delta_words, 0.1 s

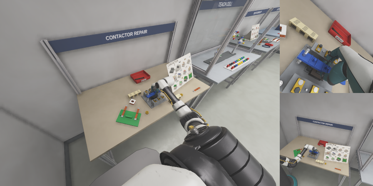R 135 625 607, 0 100 0, -52 0 85, 20, tips 15 28 124, 23 63 126, 6 63 125, -10 40 60, -21 40 54. Base. Head -32 46. Camera 708, 0 72 69, 100 0 0

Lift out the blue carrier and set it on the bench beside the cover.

R right 1 up 26 tipaway 0 close 15t503528489i499484494m500487494r500501498l500500499 B500500500
